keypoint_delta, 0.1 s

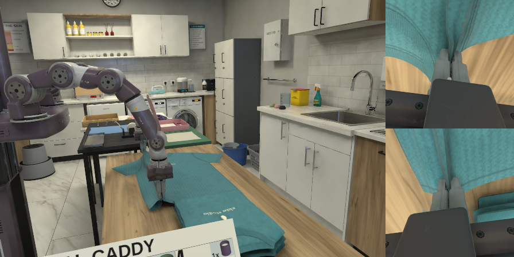R -144 492 985, -1 100 1, 96 0 29, 6. L -319 490 1574, 0 100 0, -96 0 -28, 6. Base. Camera 1346, -1 22 97, 100 4 0

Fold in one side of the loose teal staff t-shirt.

R500476500496500499504500501 L501475500500500501500500501 B500500500
